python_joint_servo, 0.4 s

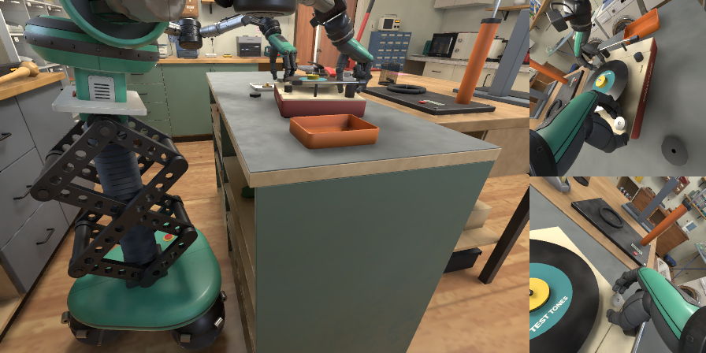R joints 100 58 -92 96 62 -65 55, 616 -271 929, -1 1 -100, 99 -17 -1, 37, tips 15 22 124, 24 72 125, 6 76 125, -9 41 64, -22 40 58. L joints 82 28 -68 89 84 -69 -17, 534 -20 934, 0 2 -100, -29 96 2, 36, tips 15 -21 125, 24 -74 125, 6 -72 126, -10 -40 63, -22 -40 57. Torso joints 214. Base. Camera 18 -861 1057, 42 78 -47, 88 -47 1
right.servo_j([1.751, 1.005, -1.609, 1.677, 1.078, -1.138, 0.964])
right.gripper.move(0.037)
right.move_thumb(0.015, 0.022, 0.124)
right.move_index(0.024, 0.072, 0.125)
right.move_middle(0.006, 0.076, 0.125)
right.move_ring(-0.009, 0.041, 0.064)
right.move_little(-0.022, 0.040, 0.058)
left.servo_j([1.436, 0.483, -1.180, 1.558, 1.472, -1.206, -0.295])
left.gripper.move(0.036)
left.move_thumb(0.015, -0.021, 0.125)
left.move_index(0.024, -0.074, 0.125)
left.move_middle(0.006, -0.072, 0.126)
left.move_ring(-0.010, -0.040, 0.063)
left.move_little(-0.022, -0.040, 0.057)
torso.move(0.214)
base.move(0.000, 0.000, 0.000)

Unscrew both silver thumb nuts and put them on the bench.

right.servo_j([1.783, 0.744, -1.656, 1.504, 0.978, -1.632, 1.732])
right.gripper.move(0.036)
right.move_middle(0.006, 0.073, 0.125)
right.move_ring(-0.010, 0.041, 0.066)
left.servo_j([1.486, 0.232, -1.134, 1.068, 1.798, -1.595, -1.260])
left.gripper.move(0.035)
left.move_thumb(0.015, -0.022, 0.125)
left.move_index(0.024, -0.072, 0.125)
left.move_ring(-0.010, -0.040, 0.065)
left.move_little(-0.021, -0.040, 0.059)
